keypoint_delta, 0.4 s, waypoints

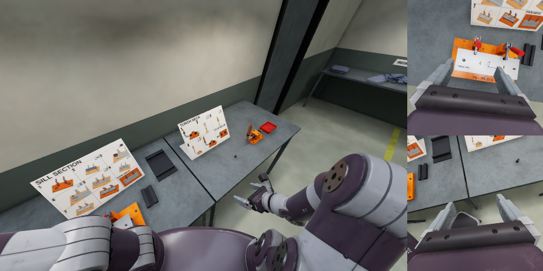R 187 603 266, -39 73 56, 83 1 56, 94. L -512 614 28, -33 85 42, 78 0 62, 93. Base. Camera 1714, 0 69 73, 100 0 0

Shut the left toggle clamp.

R499500500 L502499498500501499500501500 B500500501
